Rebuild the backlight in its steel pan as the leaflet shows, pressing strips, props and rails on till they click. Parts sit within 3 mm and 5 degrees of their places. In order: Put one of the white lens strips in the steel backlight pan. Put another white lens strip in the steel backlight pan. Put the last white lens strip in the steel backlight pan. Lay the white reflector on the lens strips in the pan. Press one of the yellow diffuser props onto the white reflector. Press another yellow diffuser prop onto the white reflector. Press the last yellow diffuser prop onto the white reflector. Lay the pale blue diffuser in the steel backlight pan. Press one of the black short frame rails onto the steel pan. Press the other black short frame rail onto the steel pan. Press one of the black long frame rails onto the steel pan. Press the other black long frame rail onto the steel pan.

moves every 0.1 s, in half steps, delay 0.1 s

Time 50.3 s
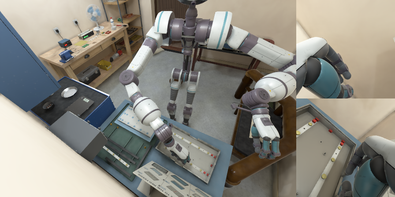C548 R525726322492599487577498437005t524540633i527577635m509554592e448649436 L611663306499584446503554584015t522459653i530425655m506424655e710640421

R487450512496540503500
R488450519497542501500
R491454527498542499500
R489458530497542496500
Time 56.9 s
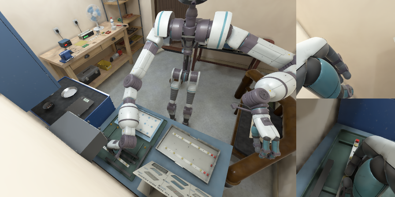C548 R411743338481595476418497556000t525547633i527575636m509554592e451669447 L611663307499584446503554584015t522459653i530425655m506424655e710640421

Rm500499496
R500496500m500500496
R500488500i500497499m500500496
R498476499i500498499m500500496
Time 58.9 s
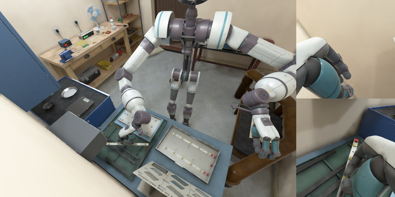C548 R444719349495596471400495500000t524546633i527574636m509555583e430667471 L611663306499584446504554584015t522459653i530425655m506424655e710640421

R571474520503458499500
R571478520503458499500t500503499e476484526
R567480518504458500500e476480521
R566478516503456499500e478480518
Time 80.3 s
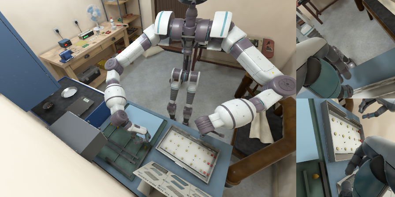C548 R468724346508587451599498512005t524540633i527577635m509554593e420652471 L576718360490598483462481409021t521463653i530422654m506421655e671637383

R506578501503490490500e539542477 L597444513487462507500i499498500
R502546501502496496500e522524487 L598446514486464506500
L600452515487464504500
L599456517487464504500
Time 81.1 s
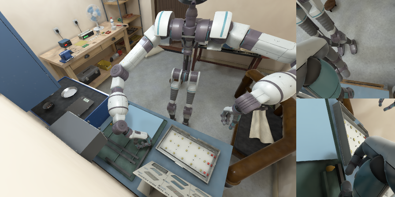C548 R469737346516587454598492518005t524540633i527577635m509554593e425658468 L616699364499592460512460409025t522464653i530419654m506419655e712615414

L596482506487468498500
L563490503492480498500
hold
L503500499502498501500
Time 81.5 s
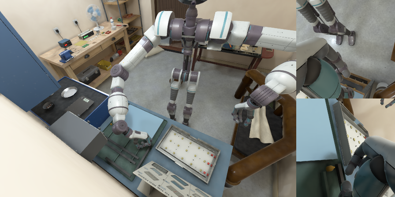C548 R469737347516587454598492518005t524540633i527577635m509554593e425658468 L633695365507588454528453416025t522464653i530419654m506419655e719608426

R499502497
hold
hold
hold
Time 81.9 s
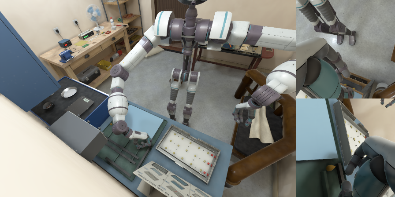C548 R469737346516587454598492518005t524540633i527577635m509554593e425658468 L632695365507589454528454416025t522464653i530419654m506419655e719608426

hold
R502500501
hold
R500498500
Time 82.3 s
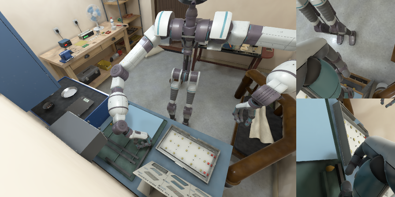C548 R469737346516587454598492518005t524540633i527577635m509554593e425658468 L633695365507589454528454416025t522464653i530419654m506419655e719608426

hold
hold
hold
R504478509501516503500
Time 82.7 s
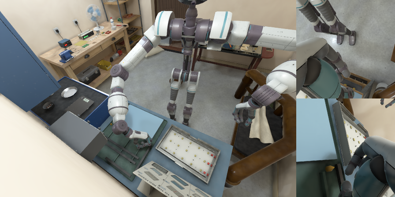C548 R469737346516587454598492518005t524540633i527577635m509554593e425658468 L633695365507589454528454416025t522464653i530419654m506419655e719608426

R509456518500530504500
R509446522499540506500
R509458522498540504500e454460551
R507474517498542504500e462462539
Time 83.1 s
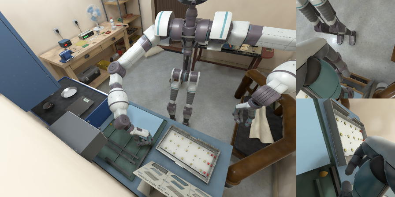C548 R470729349503588452600496498005t524540633i527577635m509554593e417652478 L633695365507589454528454416025t522464653i530419654m506419655e719608426

R505486512499540502500e470466532
R504496509498540499500
R502506510498540499500
R501518512497540496500
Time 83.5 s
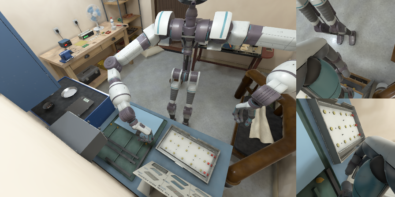C548 R470727351488588453595496470005t524540633i527577635m509554593e412646483 L633695365507589454528454416025t522464653i530419654m506419655e719608426

R499526511496538494500
R497542510496532494500
R496550507498526495500
R498538504
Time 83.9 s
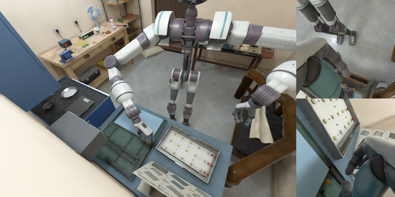C548 R470733354480587456585493448005t524540633i527577635m509554593e413651487 L633695365507589454528454416025t522464653i530419654m506419655e719608426

R499518502498506499500
hold
hold
hold
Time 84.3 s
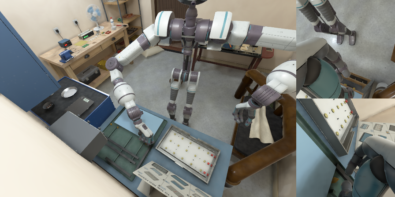C548 R469737354479587456582492444005t524540633i527577635m509554593e413653488 L633695365507589454528454416025t522464653i530419654m506419655e719608426

hold
hold
R499502497
hold
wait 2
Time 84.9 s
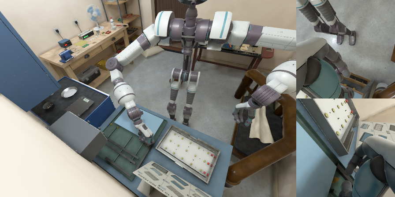C548 R469737354479587456582492444005t524540633i527577635m509554593e414653487 L633695365507589454528454416025t522464653i530419654m506419655e719608426

R500514500
R502526501
R501532503
R498524499
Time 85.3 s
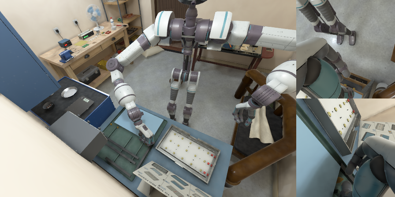C548 R470741354479588456582492444005t524540633i527577635m509554593e415655487 L633696365507589454528454416025t522464653i530419654m506419655e719608426

R498514499
hold
hold
Rt500502500i500499500
Rt500505500i500495500
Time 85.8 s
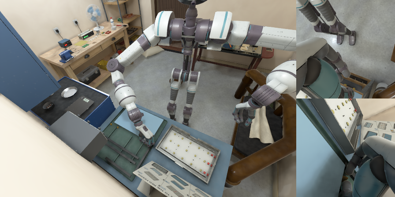C548 R469743354479587456582492444005t524540633i527577635m509554593e415656487 L633695365507589454528454416025t522464653i530419654m506419655e719608426

hold
Rt500504500i501495500
Ri501495500
Rt500503500i501495500
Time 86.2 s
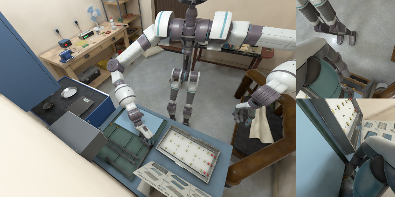C548 R469743354479587456582492444000t524545633i527571635m509554593e415656487 L633695365507589454528454416025t522464653i530419654m506419655e719608426

Rt500499500i500500499
Rt500501498i500498498m500500498
Rt500502498m500499496
R500494500t500503498i500497499
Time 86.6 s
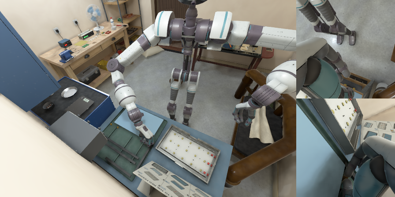C548 R469743354479587456582492444000t524544633i527570635m509554592e415656487 L633695365507589454528454416025t522464653i530419654m506419655e719608426

R500484500t501503499m500500496
R500472500m500500496
R500470500m500500496
R500478500m500500496
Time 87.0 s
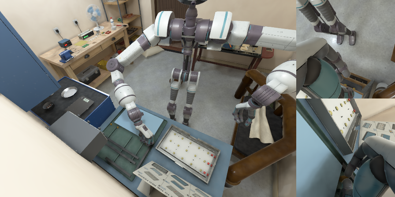C548 R469739354479587456582491444000t524545633i527570635m509554586e414654488 L633695365507589454528454416025t522464653i530419654m506419655e719608426

R500492500
Rm500501497
hold
hold
R535476493496492495500
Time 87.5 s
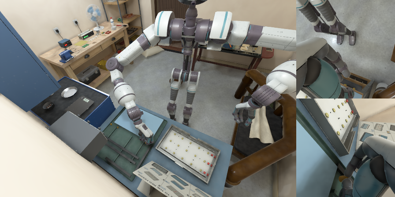C548 R469737354479587456582492444000t524545633i527570635m509555582e414654488 L633695365507589454528454416025t522464653i530419654m506419655e719608426

R570454486492484494500
R598444480489480495500e507486463
R600460479491480495500e515494456
R607470476493482496500e524504449 L500502500
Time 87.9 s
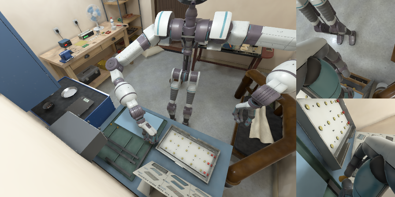C548 R483729351487585450587486453000t524545633i527570635m509555581e415652482 L633695365507589454528454416025t522464653i530419654m506419655e719608426

R608478474496482498500e533512445
R609488475501484503500e542516436
R610496473504488506500e549518431
R614508475507490508500
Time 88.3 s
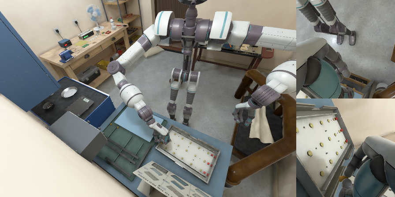C548 R505725345492585447592486464000t524545633i527570635m509555581e423655469 L632695365507589454528454416025t522464653i530419654m506419655e719608426

R607518476508492511500
R579534482509494509500
R546548490506498505500
R517538497
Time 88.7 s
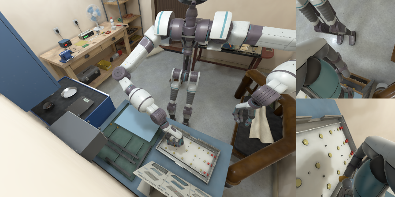C548 R524731341490587452594494468000t524545633i527570635m509555581e434659457 L633696365507589454528454416025t522464653i530419654m506419655e719608426

R504516500
hold
hold
hold
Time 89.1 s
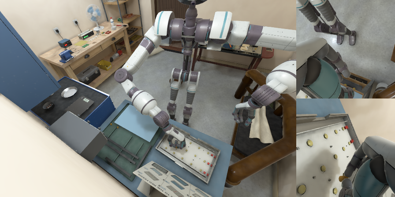C548 R525734341489587452594494468000t525545633i527570635m509555581e435660457 L632695365507589454528454416025t522464653i530419654m506419655e719608426

hold
R500518500499498502500
R500534500501498503500
R501540503
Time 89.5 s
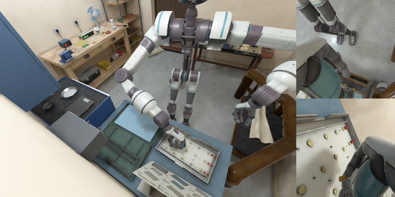C548 R525736341489587452595494468000t525545633i527570635m509555581e436661457 L633695365507589454528454416025t522464653i530419654m506419655e719608426

R500528500
R500520500
R500516500
L500500500
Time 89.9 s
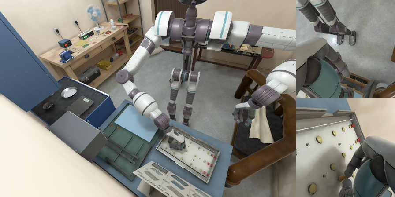C548 R525742341489587452595495468000t524545633i527570635m509555581e437663457 L633695365507589454528454416025t522464653i530419654m506419655e719608426

hold
hold
R500508500t500506498i501494498
R500514500t501509496i502492496m500501499
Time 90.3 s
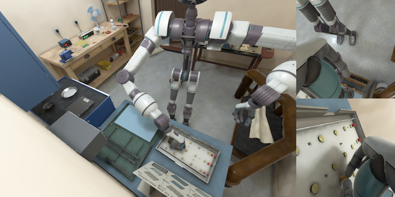C548 R525742341489587452595495468000t524545633i527570635m509555581e437663457 L633695365507589454528454416025t522464653i530419654m506419655e719608426

R500520500t501509496m500501498
R500524500
R500522500i501492496
Rm500500499
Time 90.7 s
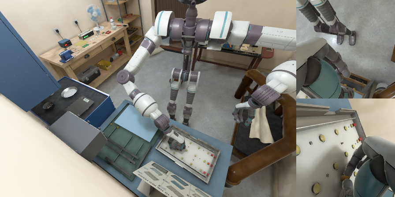C548 R525743341489587452595495468000t522544633i528569634m509556580e438664457 L633695365507589454528454416025t522464653i530419654m506419655e719608426

R499510502
R500502500
R500494500
R500488500
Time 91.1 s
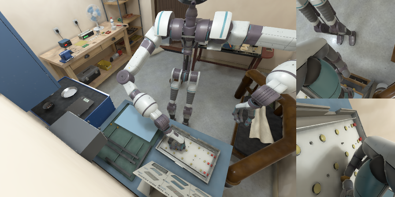C548 R525743341489587453595495468000t522544633i527569634m509556579e438664457 L633696365507589455528455415025t522464653i530419654m506419655e719608426

R500488500
hold
Rt502510495i502491496
hold
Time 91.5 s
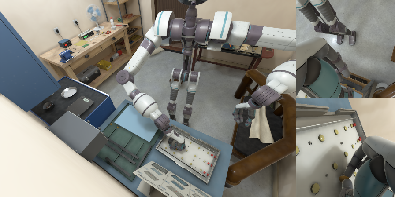C548 R525742341489587452595495468000t523545634i527569635m509556579e437664457 L633695365507589454528454416025t522464653i530419654m506419655e719608426

hold
Rt501505497i501495497
Rt500499500i499500500
Ri499501500
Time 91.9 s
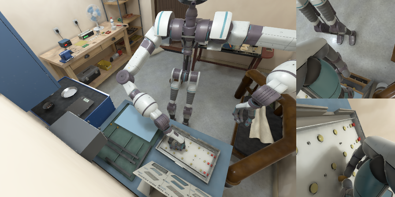C548 R525742340489587452595495468000t523545634i528569636m509556579e437664457 L632695365507589454528454416025t522464653i530419654m506419655e719608426

Rt500498500
R499502502i500502500
Rt501496500i500506500m500499506
Rt501496499i499507499m500500507
